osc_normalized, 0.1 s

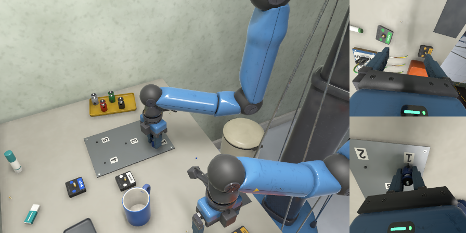R 295 -443 25, 0 0 -100, 11 99 0, 27. L 457 -59 133, 0 -1 -100, -95 32 0, 94. Base. Camera 779 92 834, -54 -49 -69, -67 75 0

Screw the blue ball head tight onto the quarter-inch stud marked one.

[-0.004, 0.004, 0.000, 0.000, 0.000, -0.293, 0.56, 0.000, 0.000, 0.000, 0.000, 0.000, 0.000, -1.00, 0.000, 0.000, 0.000]
